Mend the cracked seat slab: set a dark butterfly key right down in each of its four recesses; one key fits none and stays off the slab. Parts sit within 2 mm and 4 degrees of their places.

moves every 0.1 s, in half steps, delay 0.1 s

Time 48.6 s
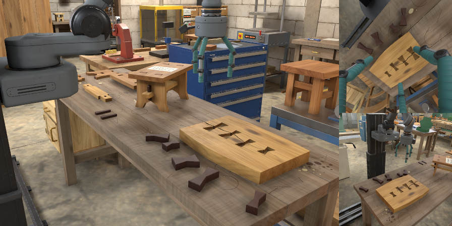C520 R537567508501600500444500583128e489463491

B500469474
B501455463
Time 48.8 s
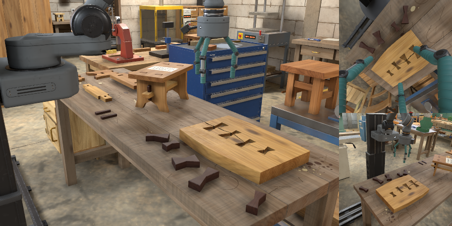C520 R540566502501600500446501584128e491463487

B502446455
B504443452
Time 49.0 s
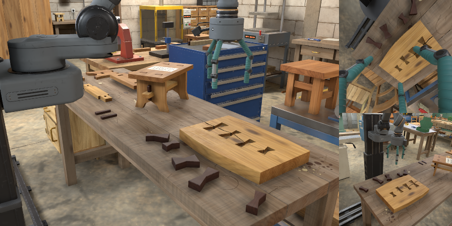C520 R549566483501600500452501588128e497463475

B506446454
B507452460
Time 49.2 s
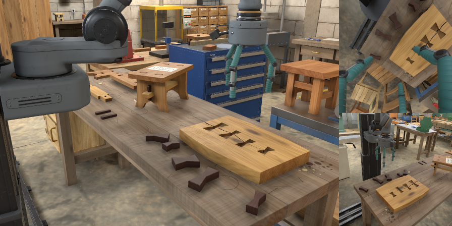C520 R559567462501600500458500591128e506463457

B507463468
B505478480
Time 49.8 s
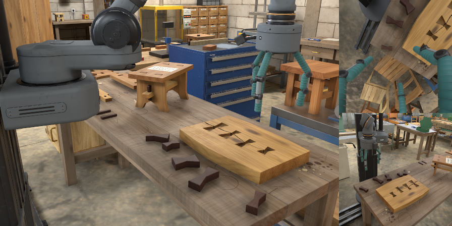C520 R568566439501600500466500594128e518463433

hold
hold
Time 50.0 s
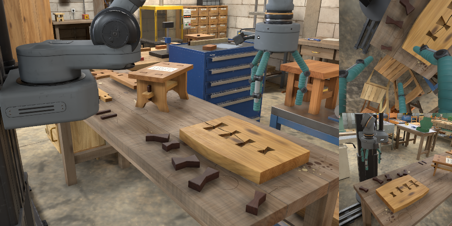C520 R569566439501600500466500594128e517463434

hold
hold
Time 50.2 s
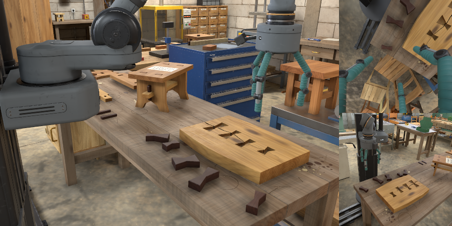C520 R569567439501600500466500594128e517463433

hold
hold
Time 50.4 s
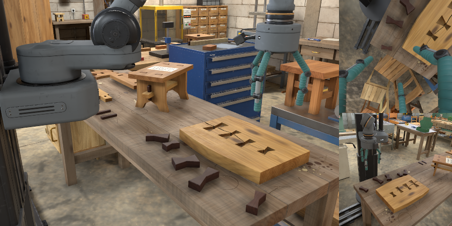C520 R569566439501600500466500594128e517463434

R500502500
R500510500e500510500
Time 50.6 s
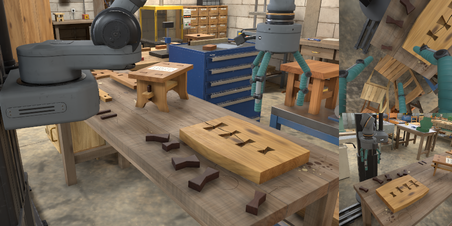C520 R569567439501600500466500594128e517463433

R500526500e500526500
R500540500e500540500
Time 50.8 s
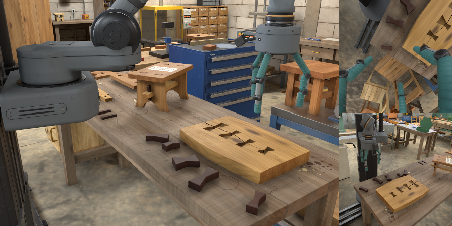C520 R569568439501600500466500594128e518463433

R500550500e503546500
R500552500e503546500
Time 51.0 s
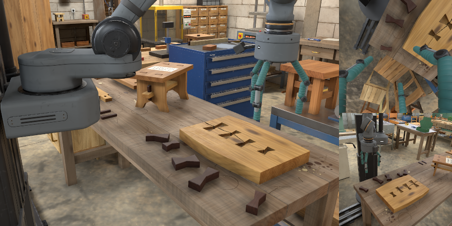C520 R569573439501600500466500594128e518468434

R500548500e503544500
R500540500e500540500
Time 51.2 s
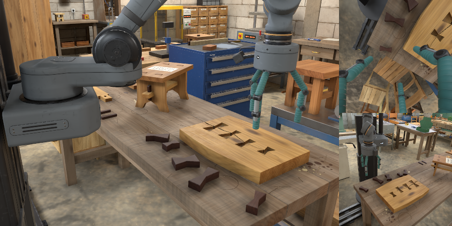C520 R569579439501600500466500594128e518473434

R500538500e500540500
R500538500e500540500
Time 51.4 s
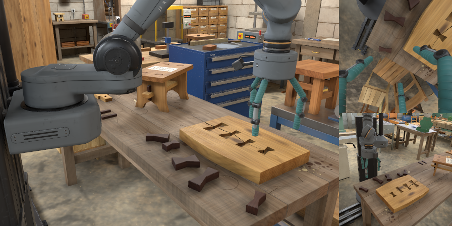C520 R569584439501600500466500594128e518477434

R500540500e500540500
R500534500e497538500
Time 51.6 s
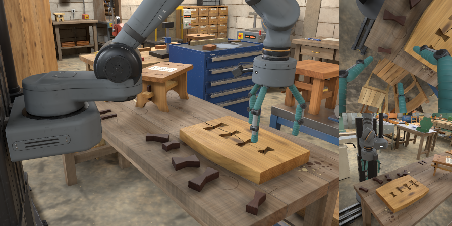C520 R569588439501600500466500594128e518482434

R500520500e494530499
hold
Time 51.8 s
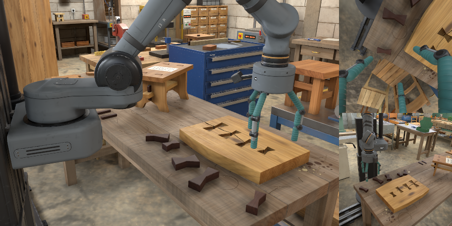C520 R569592439501600500466500594128e518486434

hold
hold
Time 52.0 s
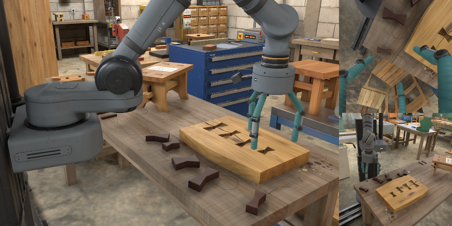C520 R569591439501600500466500594128e517488433

hold
hold
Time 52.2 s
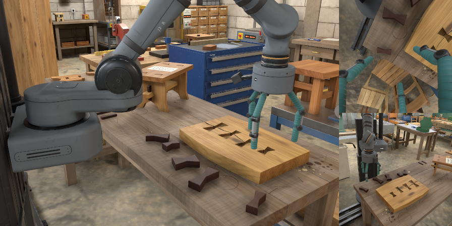C520 R569591439501600500466500594128e517488433

R497516492500490500500
R493536480500476500460
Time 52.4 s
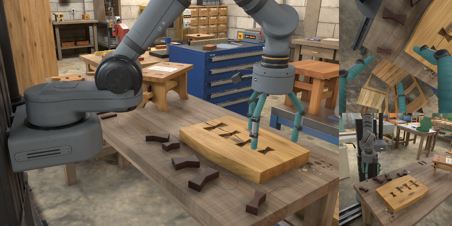C520 R569592439501600500465500594128e517488433

R490566463500456500460
R489588451500440500460
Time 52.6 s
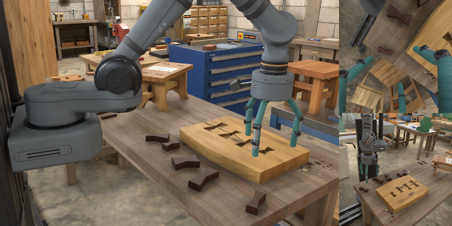C520 R568597436501600500454500589127e519489432

R486596448503434500460
R486590451503438500460
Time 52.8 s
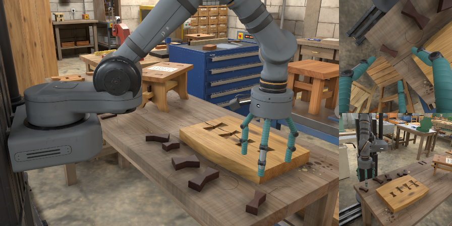C520 R566607430500600500434500575113e522492429

R488564464502456499460
R494534482499476498460
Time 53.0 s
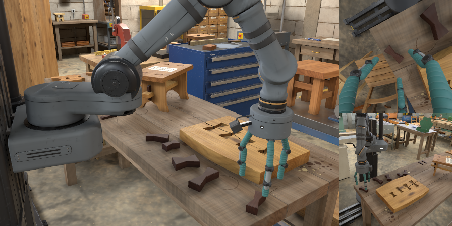C520 R565617425500600501419499559095e527496425

R498512494499490498464
hold
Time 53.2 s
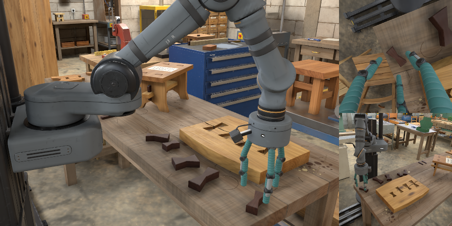C520 R565620424500600501415500553077e529498423

hold
hold
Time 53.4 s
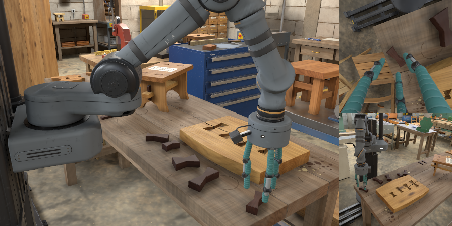C520 R565620424501600501415500552059e529498423

hold
hold
hold
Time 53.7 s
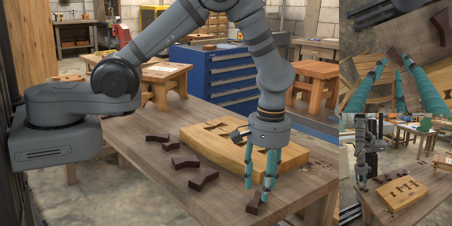C520 R565620424501600501415500553055e529498423

R499522498
R496542498500500500492
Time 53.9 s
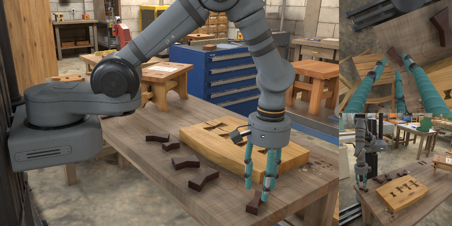C520 R565620424501600501415500553055e529498423

R499540498
R500524500500500500464
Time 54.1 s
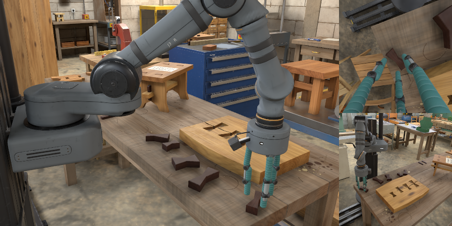C520 R564625423500600501415500553054e531501423

R500510500
R500504500
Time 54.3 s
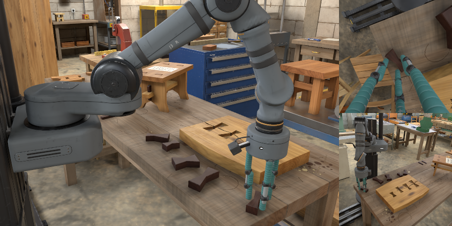C520 R564627423500600501415500553040e532503423

R500502500
hold
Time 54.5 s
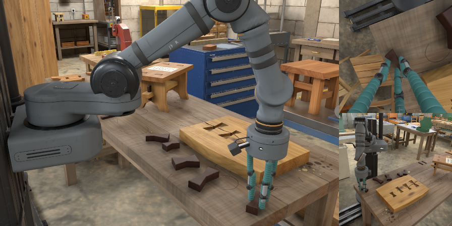C520 R564627423501600501415500553030e533503423

hold
R500480503
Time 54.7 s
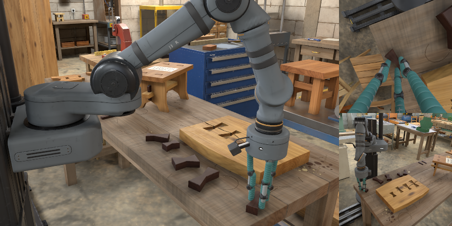C520 R564627423501600501415500553029e533503423

R502458509500502500500
R506438535500506500500
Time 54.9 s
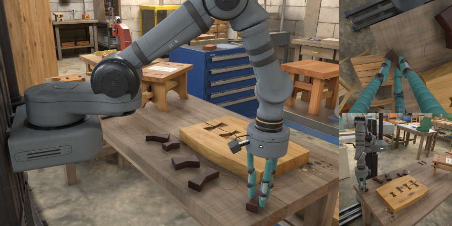C520 R564625424501600501415500553029e532502423

R510432567500510500500
R514444597498514501500
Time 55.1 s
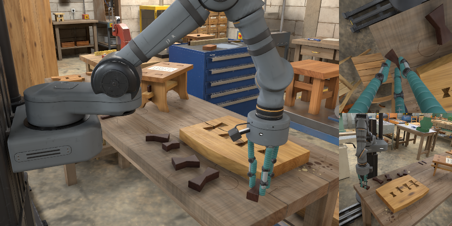C520 R565617428501600501417500556029e529498425

R519464613498518501500
R522484621500520500500
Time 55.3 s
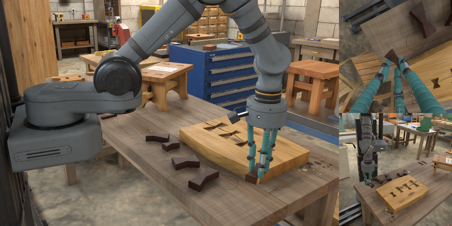C520 R566612440501600500420500560029e526495432

R520496622500520500500
R519500620500518500500
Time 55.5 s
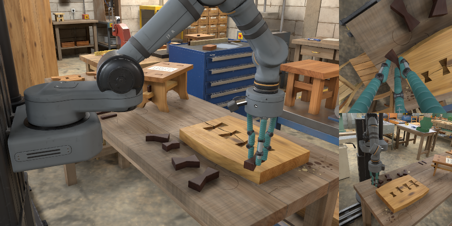C520 R569611453500600500425500566029e526496440

R521500619502518499500
R519502617500518497500
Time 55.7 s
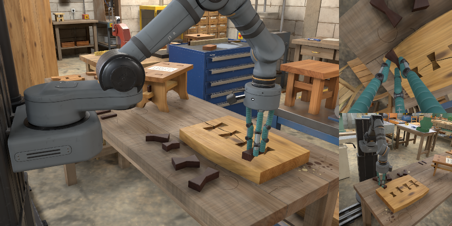C520 R570611466500600500430500571029e527499449

R519502617500518497500
R519504613502518499500
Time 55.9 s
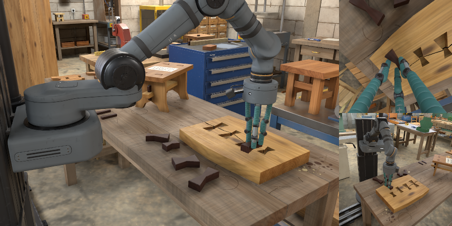C520 R572611479500600500435500576029e527503458

R518508601502516499500
R512512571502512499500
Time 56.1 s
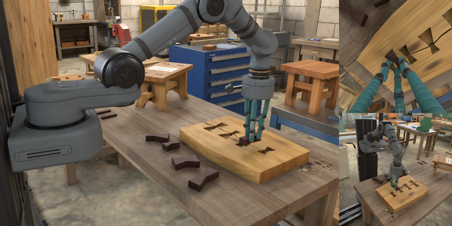C520 R574611491500600500441500580029e528508466

R508512538502506499500
R505506514
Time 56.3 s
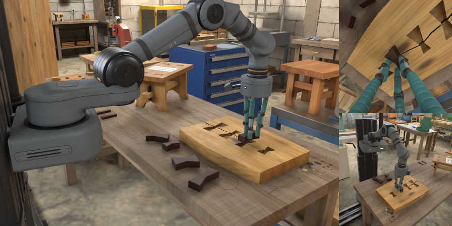C520 R575613498500600500444500583029e528513472

R502500503502500499500
R500498500
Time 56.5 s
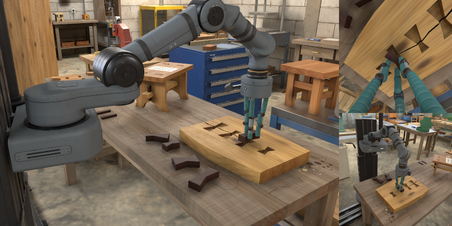C520 R575613499500600500444500583029e529514473

hold
hold
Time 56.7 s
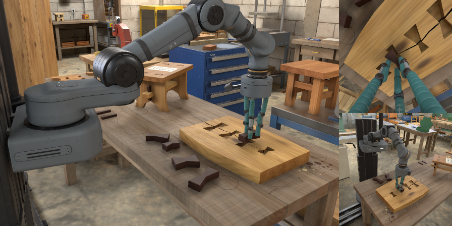C520 R575613499501600500444500583029e528514473

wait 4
R498502501
R496506501
R493508500
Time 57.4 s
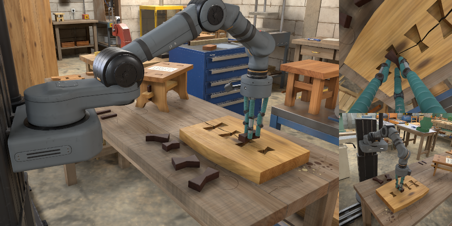C520 R575613499501600500444500583029e528514473

R492508499502502499500
R492508499
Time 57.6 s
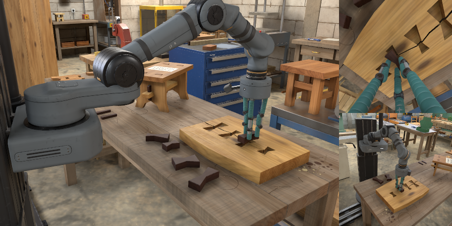C520 R574614499501600500444500583029e528513473

R492508499
R493508500
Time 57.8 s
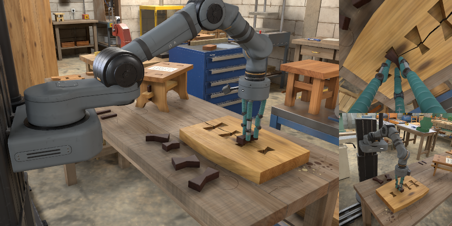C520 R574615499501600501445500583029e528513473

R497510500
R500510500
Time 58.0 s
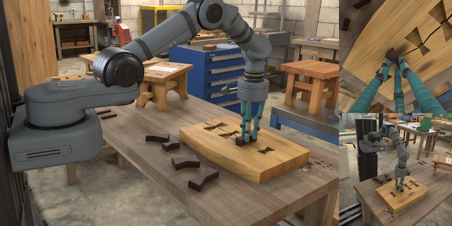C520 R573616499501600501445500583028e528512473

R500512500
R501512502499500498500
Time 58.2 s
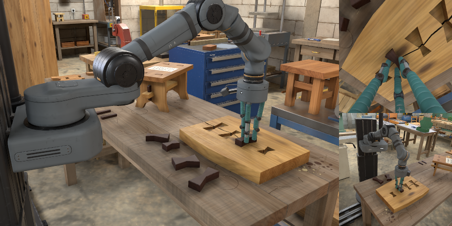C520 R573617499501600501445500583028e528513473

R501512502
R503510500
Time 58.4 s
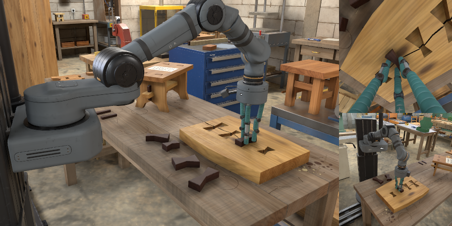C520 R572619499501600501445500583028e528514473

R502510499
R500508500
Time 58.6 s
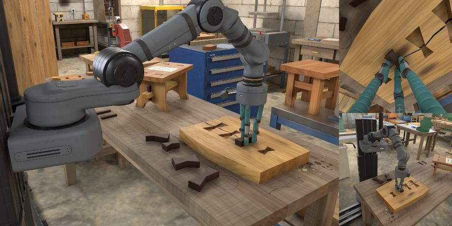C520 R573620499502600500445501583028e528514474

hold
hold
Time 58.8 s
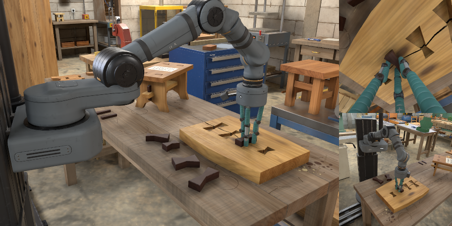C520 R573621499502600501445500583028e528515474

hold
R500500500500500500512
hold
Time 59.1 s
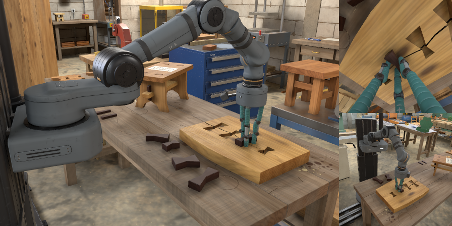C520 R573621499502600501445500583028e528515474

hold
hold
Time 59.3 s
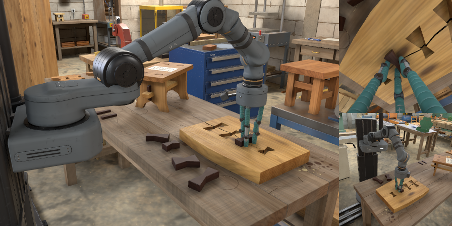C520 R573621499502600501445500583034e528515474

hold
hold
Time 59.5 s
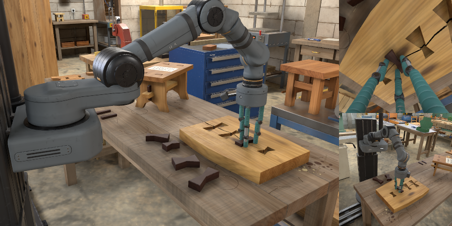C520 R573621499502600501445500583040e528515474

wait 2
R500488500500500500506
R493474500500500500514
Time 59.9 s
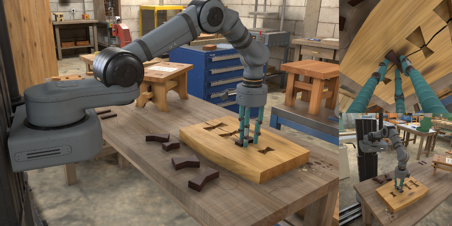C520 R572620499502600500445500583040e528515474

R466466505
R436468510
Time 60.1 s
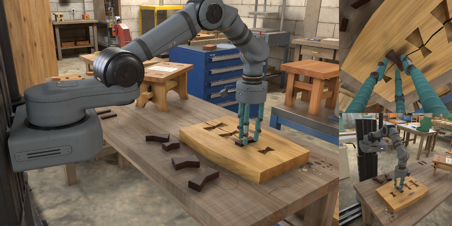C520 R571617499502600501445500583049e527513473

R405480516
R383494519
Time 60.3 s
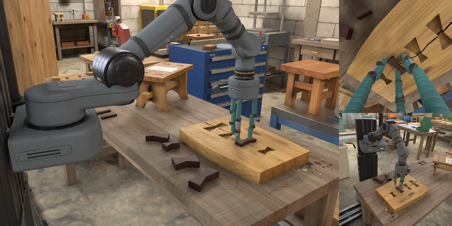C520 R563614500502600501445500583054e523506474

R374500518500502503500
R371500518
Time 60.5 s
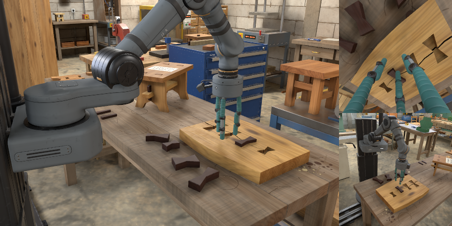C520 R550614503502600501445500583054e516500475

R373500516
R374502518497500502500
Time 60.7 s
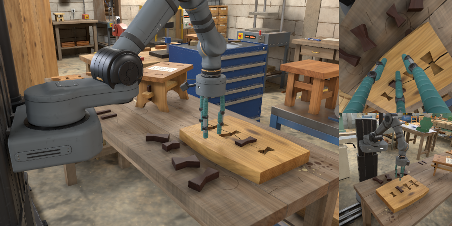C520 R536613505502600501445500584054e509494478

R379512517
R392522515
